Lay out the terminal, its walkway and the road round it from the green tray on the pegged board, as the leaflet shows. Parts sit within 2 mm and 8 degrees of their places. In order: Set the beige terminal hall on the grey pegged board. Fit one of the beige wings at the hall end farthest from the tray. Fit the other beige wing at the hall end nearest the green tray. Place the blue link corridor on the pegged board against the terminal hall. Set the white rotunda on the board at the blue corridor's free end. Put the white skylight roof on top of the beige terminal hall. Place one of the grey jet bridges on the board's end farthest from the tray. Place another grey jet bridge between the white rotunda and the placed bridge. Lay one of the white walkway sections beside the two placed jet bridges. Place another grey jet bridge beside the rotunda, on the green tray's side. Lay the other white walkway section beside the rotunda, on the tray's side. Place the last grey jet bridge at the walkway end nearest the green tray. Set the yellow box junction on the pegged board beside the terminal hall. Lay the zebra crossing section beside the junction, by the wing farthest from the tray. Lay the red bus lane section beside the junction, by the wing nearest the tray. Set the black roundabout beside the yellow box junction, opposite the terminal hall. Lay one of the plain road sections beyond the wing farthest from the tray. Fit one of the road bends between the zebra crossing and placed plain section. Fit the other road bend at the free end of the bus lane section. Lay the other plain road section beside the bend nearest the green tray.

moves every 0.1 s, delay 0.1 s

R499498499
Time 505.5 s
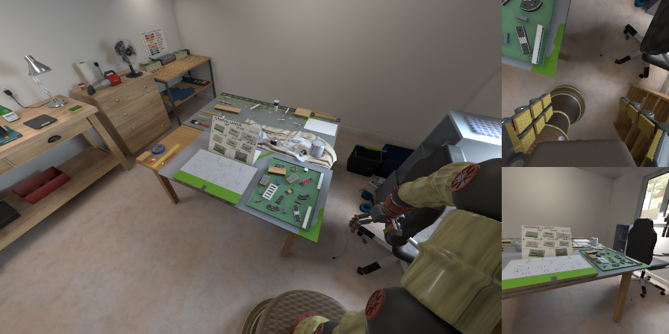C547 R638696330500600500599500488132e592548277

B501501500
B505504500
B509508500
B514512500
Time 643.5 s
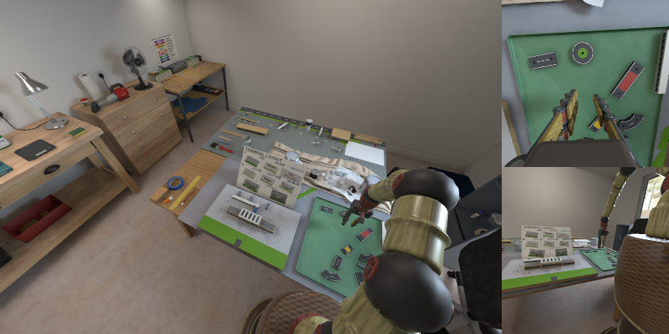C547 R646735358499600500590501456033e607585303

R555498491
R554498490
R554498490
R554499491
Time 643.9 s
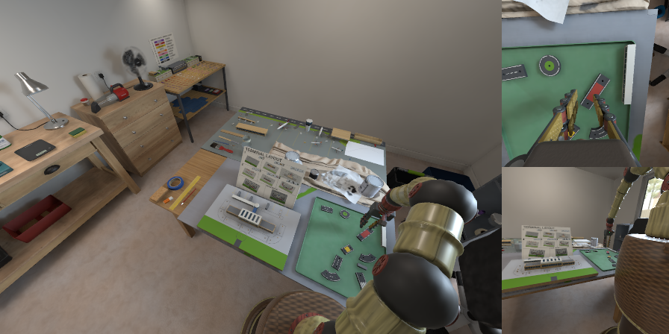C547 R669735354499600500590501456033e618591300

R553502491
R546510492
R537517493
R521519496
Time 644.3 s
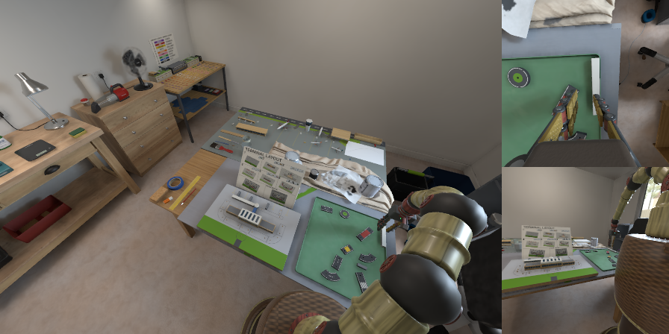C547 R691738351499600500590501456033e629601297

R508515498
R501507499
hold
hold
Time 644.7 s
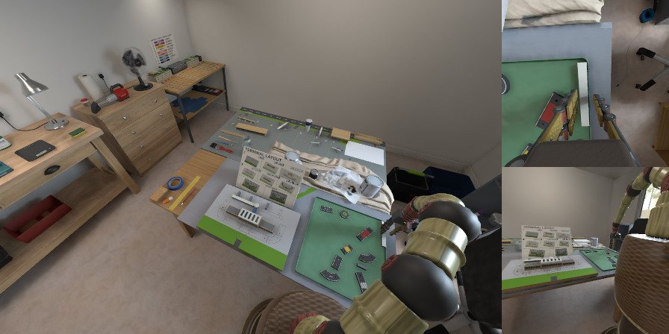C547 R697745349499600500590501456033e633609297

hold
hold
R498498500
R497498500
R497497500
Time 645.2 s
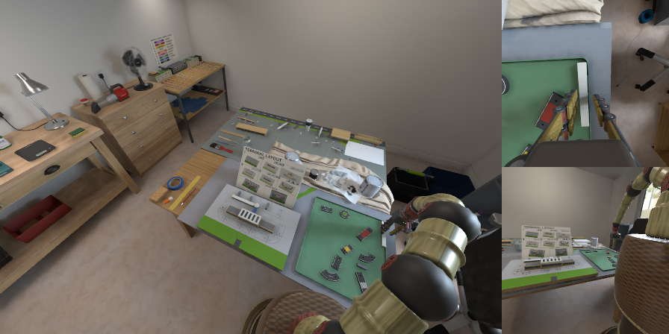C547 R697745350500600500590500456033e633609297

hold
hold
hold
R498503499
R497507498
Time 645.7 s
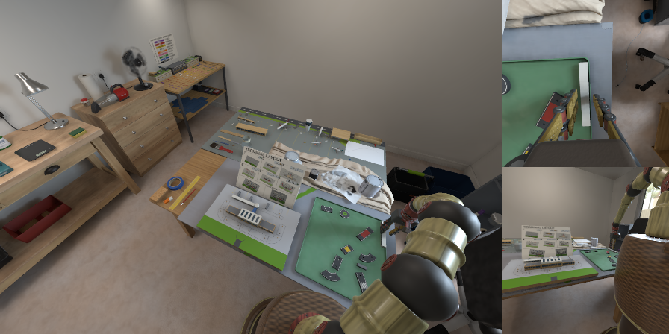C547 R697745350500600500590500456033e633609297

R496508498
R498505499
R499504499
R499503499
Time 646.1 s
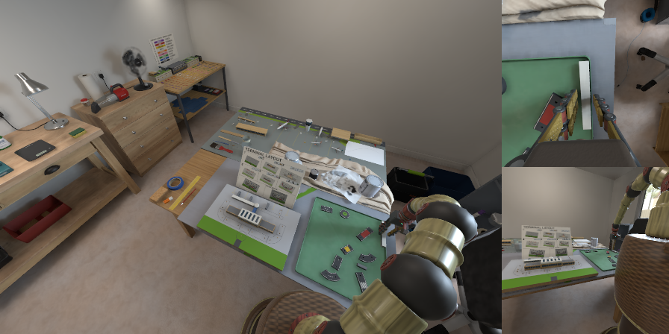C547 R696748350500600500590500456033e633611298

R499501499
hold
R499498499500500500477
hold
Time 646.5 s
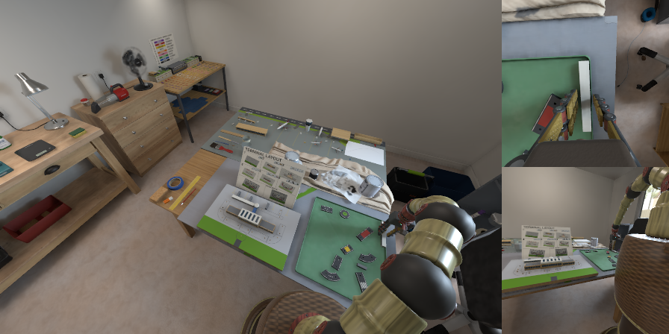C547 R696750350500600500590500456033e633612298

hold
hold
hold
hold
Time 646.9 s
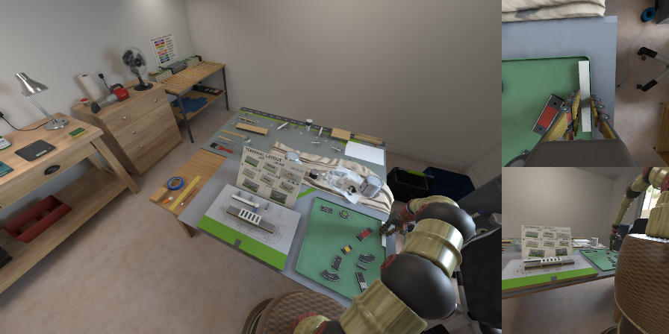C547 R696750350500600500590500456020e633612298

hold
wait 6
R499497499
hold
hold
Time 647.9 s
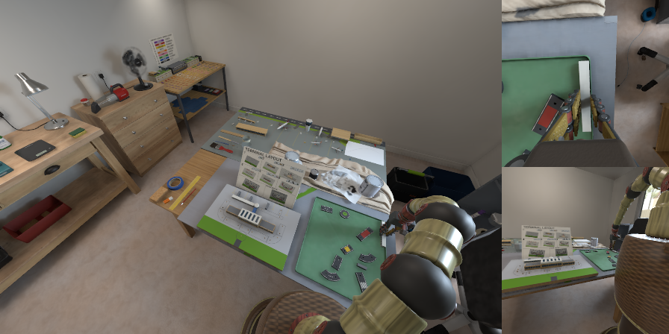C547 R696750350500600500590500456019e633612298

hold
R499485499
R497470499500499500500
R490456501500496500500
R480454501500493500500
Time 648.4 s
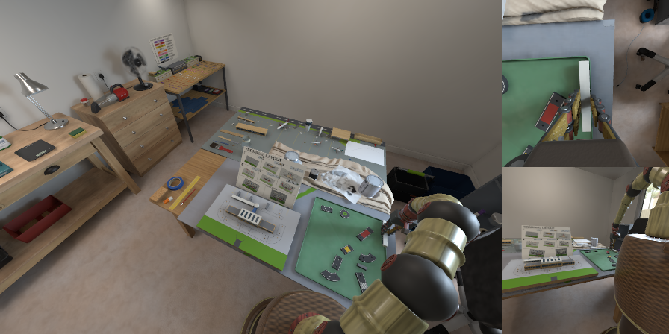C547 R696744349500600500590500456019e632607297

R467462504500490500500
R456474505499487500500
R449487506499485501500
R446494507499484501500
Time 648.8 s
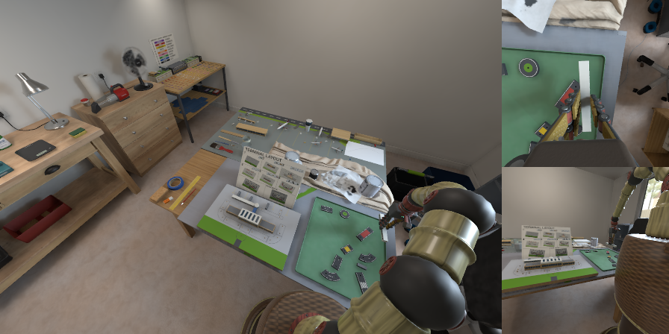C547 R684729351501600500595499469019e623591297

R445498507500484501500
R445498507500484501500
R445498506500484501500
R445498506500484500500
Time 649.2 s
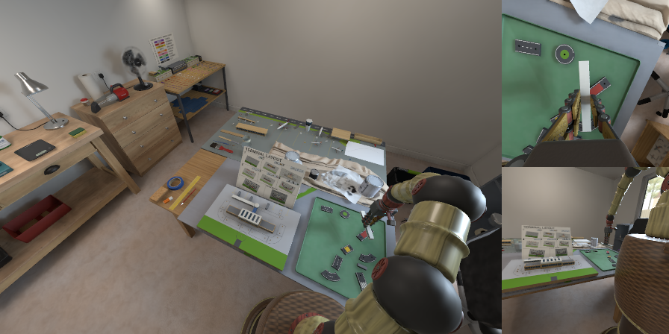C547 R661728355500600500600500493019e612583299

R445498507500484500500
R445498507500485501500
R446498507500485501500
R446498506500484501500
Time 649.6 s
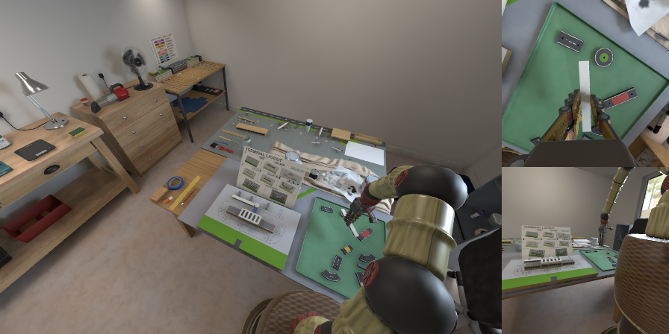C547 R639728358501600500599499516019e600577301

R446498506500484501500
R445498507500484501500
R445499508500484501500
R446499509500484501500
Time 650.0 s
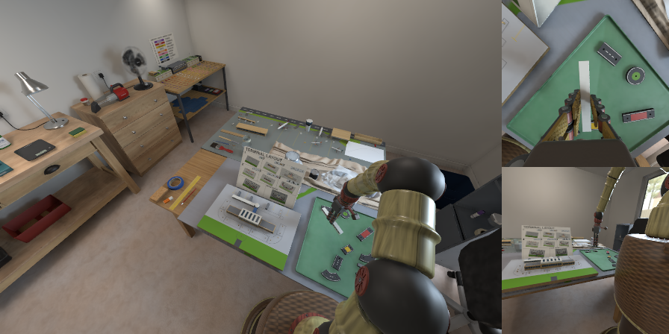C547 R616728361501600500592499539019e588574304

R446498509500485501500
R446498510501485501500
R447498511501484501500
R447498512500484501500
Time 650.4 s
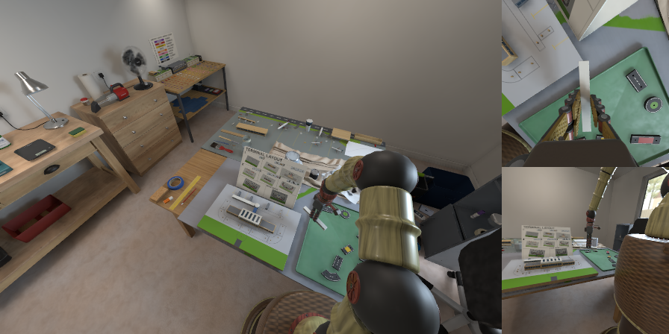C547 R593728365501600500581499559019e576572306

R447498513500484501500
R448499514500484501500
R448499514500484501500
R448498515501485501500
